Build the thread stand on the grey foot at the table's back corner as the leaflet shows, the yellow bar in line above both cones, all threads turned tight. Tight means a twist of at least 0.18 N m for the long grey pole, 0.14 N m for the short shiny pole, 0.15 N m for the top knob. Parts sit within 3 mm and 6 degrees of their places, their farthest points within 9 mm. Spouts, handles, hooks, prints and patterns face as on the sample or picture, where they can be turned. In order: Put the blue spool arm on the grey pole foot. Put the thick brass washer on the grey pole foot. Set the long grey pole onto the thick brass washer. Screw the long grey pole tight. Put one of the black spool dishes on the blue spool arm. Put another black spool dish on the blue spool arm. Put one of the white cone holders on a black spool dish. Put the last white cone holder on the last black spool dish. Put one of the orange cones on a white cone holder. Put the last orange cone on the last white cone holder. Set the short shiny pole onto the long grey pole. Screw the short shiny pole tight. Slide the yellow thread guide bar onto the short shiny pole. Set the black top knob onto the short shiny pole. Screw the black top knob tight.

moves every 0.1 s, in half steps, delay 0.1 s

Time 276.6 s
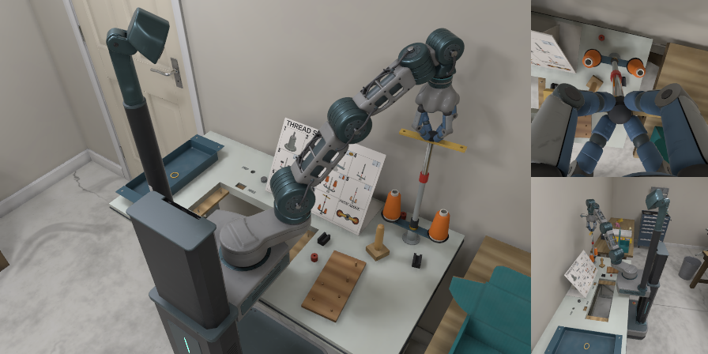C540 R606691513507600501524499403021t500480656i521500657m500521657r481500656e544667500

R503496497506548501500m501458468
R500498498504548499500m501458468
R500498498504548499500m501458469
R500496498504548499500t500529481i458499467m501458468e495494497
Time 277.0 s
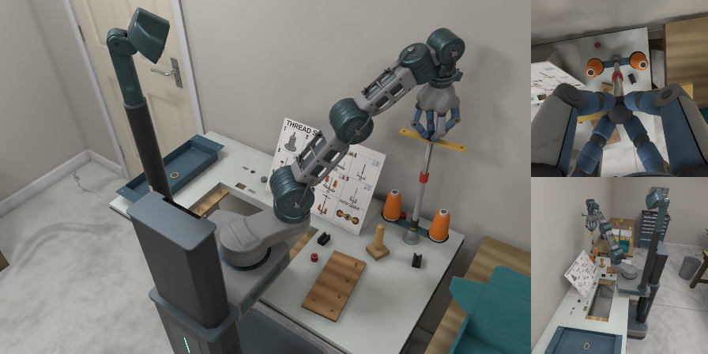C540 R606691513506600502493502400021t500480656i521500657m500520657r481500656e545668500

R503498497504548499500i458499467m502458468r541499469
R501496496504548499500i458499467m502458468
R501496496506548499500i458499467m502458468r541499468e497496495
R501498496506548499500i458499467m502458468r541499468
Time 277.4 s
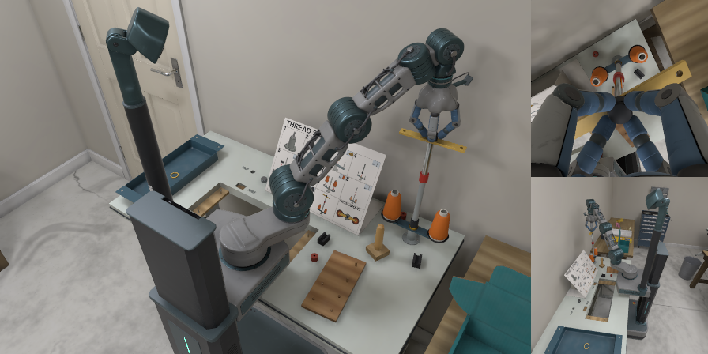C540 R606690513507600502459504409021t500480656i521500657m500520657r480500656e545668500

R500496498504548499500i458499467m502458468r541499468
R500496498504550499500i458499467m502458468r541499468
R501498496504548499500i458499467m502458468r541499468
R500498498502536498500i458499467m502458468r541499468
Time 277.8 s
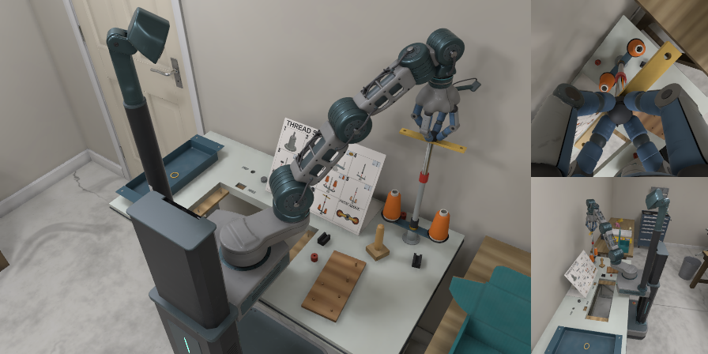C540 R607690513507600503427507432021t500480656i521500657m500520656r480500656e544668501

R500498498502524500500i458499467m502458468r542499468
R500500498500498500500i458499467m502458468r542499468
Ri458499467m502458468r542499468
Ri458499467m502458468r542499468
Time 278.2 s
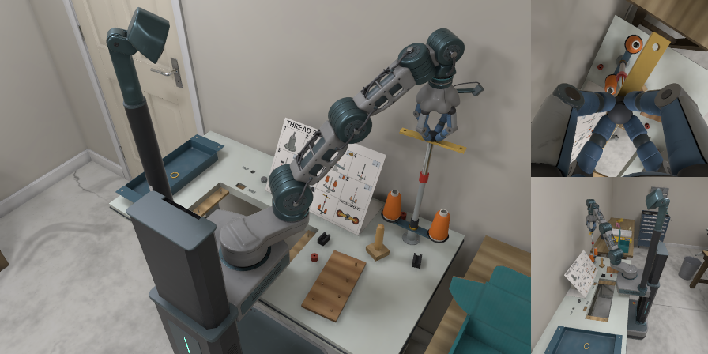C540 R607691513507600502421507439021t500480656i521500657m500520656r480500656e545668501

Ri458499467m502458468r541499468
Ri458499467m502458468r541499468
Ri458499467m502458468r542499468
R500500498500506500500t501529481i458499467m502458468r542499468
R500500498500512500500t501529481i458499467m502458468r541499468
R500500498500512498500t501529481i458499467m502458468r541499468
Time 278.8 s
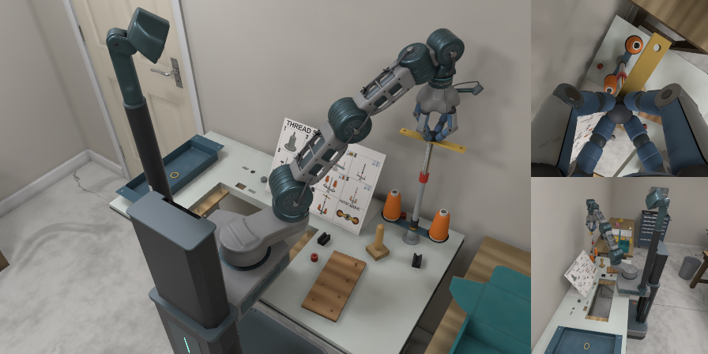C540 R607691513506600502419507441021t500480656i521500657m500520656r480500656e545668501

Rt501529481i458499467m502458468r541499468
Rt501529481i458499467m502458469r541499468
R500500498500500500500t501529481i458499467m502458469r541499468
Rt501529481i458499467m503458469r541499468
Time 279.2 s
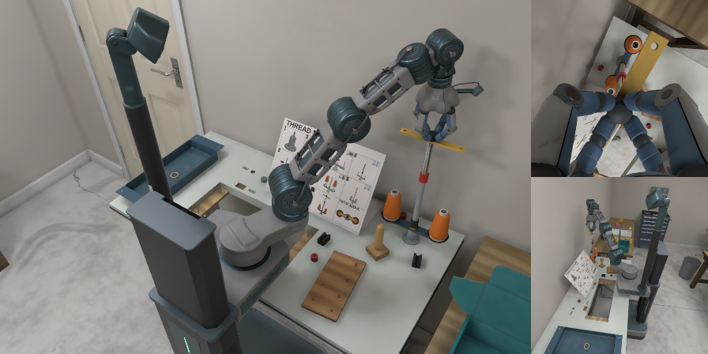C540 R607691513507600502417507444021t500480656i521500657m500520656r480500656e545668501

Rt501529481i458499467m503459469r541499468
Rt500517491i474499484m502475485r525499485
R500498498t500502499i497500499m500497499r503500499
R500496498t500498500i502500500m500502500r498500500
Rt500496500i504500500m500504500r496500500
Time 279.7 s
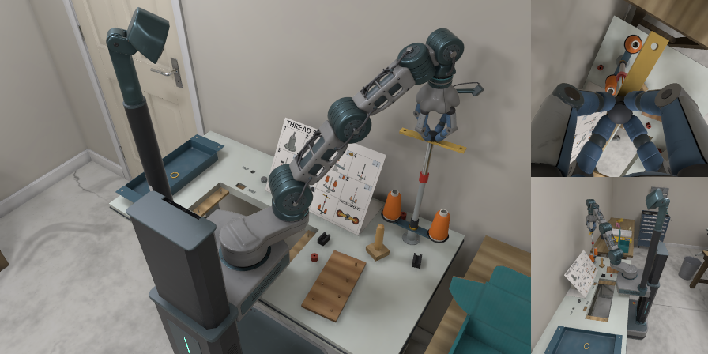C540 R607690513507600502417507444024t500479657i522500658m500522657r479500657e545668501

R500490500501500496500t500491500i509500500m500509500r491500500
R500478500504500493500t500477500i522500500m500522500r477500500e488488491
R494468501502494488500t500470500i529500500m500529501r470500500e477480493
R486464497499480487500t500478500r477500500
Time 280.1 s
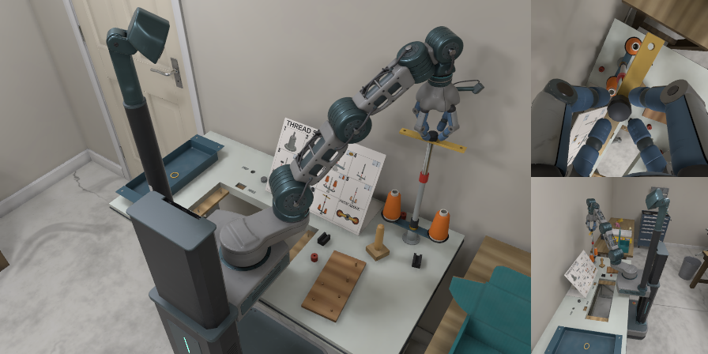C540 R607688513510599503418510444045t500467657i532500658m500531657r469500657e544667500

R473466500495462485500
R458470497491442484500
R446474493488428481500
R447480489486422481500
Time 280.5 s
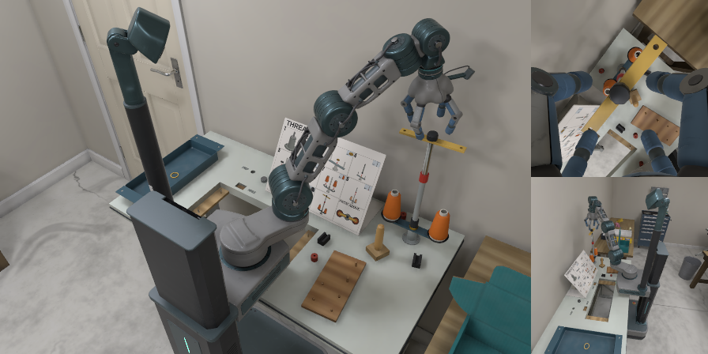C540 R602681512519598504436516424088t500446657i554500658m500553658r446500657e532660499

R451486488484418480500m500501500
R454490484482418480500
R453490482480418477500e420492442
R453492482476420477500e423498437
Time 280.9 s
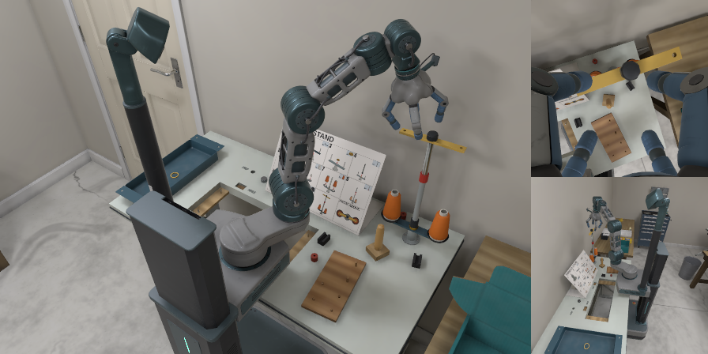C540 R592678510530595508492511401089t500446657i555500657m500554658r446500657e511654494

R453496482474422476500e425506441
R448500483472424476500
R445506480472428478500
R443512480474436478500
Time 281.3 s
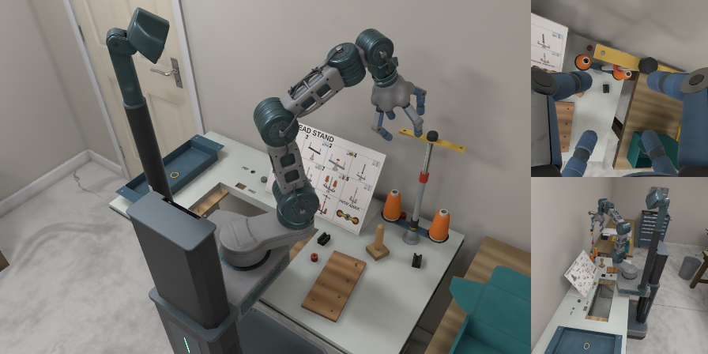C540 R582677506542590511548489413090t500446657i555500657m500554658r446500657e494655482

R451516481477448483500
R464514488483462486500
R478512495490476492500
hold
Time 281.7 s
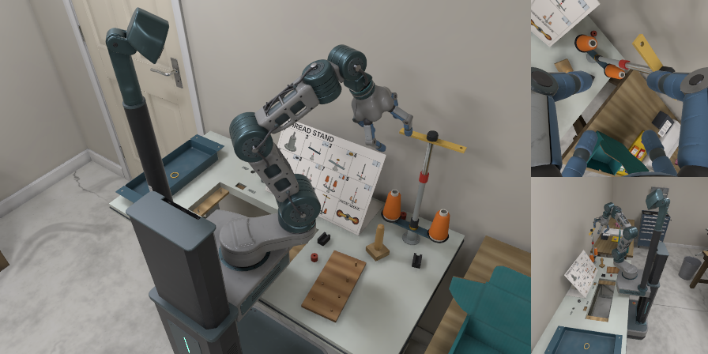C540 R572679503550585514574467441090t500446657i555500657m500554658r446500657e480660476

hold
hold
hold
hold
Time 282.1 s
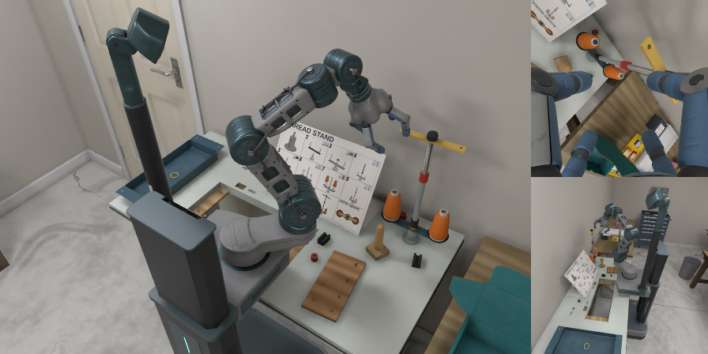C540 R570680502550585515576465445090t500446657i555500657m500554658r446500657e479661475

hold
hold
hold
hold
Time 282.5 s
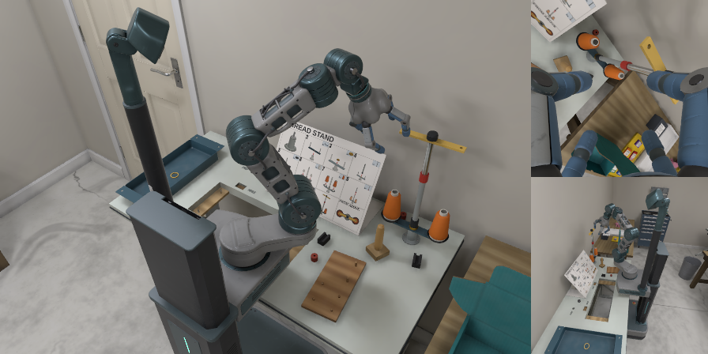C540 R570680502550585515576465445090t500446657i555500657m500554658r446500657e479661475

hold
hold
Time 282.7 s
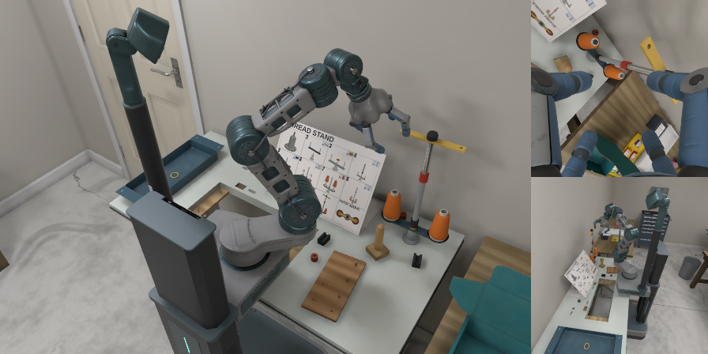C540 R571680502550585515576465445090t500446657i555500657m500554658r446500657e479661475

hold
hold
hold
hold
hold
hold
R500500500498500500500
done
